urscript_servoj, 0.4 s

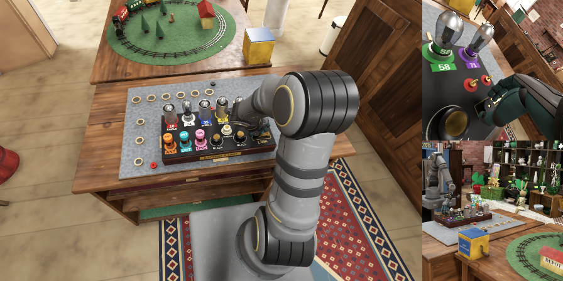R joints 12 22 13 125 107 -40 -54, 442 -92 88, 1 -1 -100, 42 -91 1, 32, tips 12 17 104, 18 62 105, 3 61 105. Torso joints 520. Base. Head -9 56. Camera 10 148 725, 55 -8 -83, -15 -99 0
servoj([0.2088, 0.3847, 0.2191, 2.1902, 1.8682, -0.6939, -0.9455])
rq_move(154)
set_thumb([0.012, 0.017, 0.104])
set_index([0.018, 0.062, 0.105])
set_middle([0.003, 0.061, 0.105])
set_torso([0.520])
set_base([0.000, 0.000, 0.0000])
set_head([-0.1502, 0.9803])

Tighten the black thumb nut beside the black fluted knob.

servoj([0.5123, 0.2779, 0.2891, 2.3622, 0.7591, -0.1907, -0.7096])
rq_move(155)
set_base([0.000, 0.000, 0.0001])
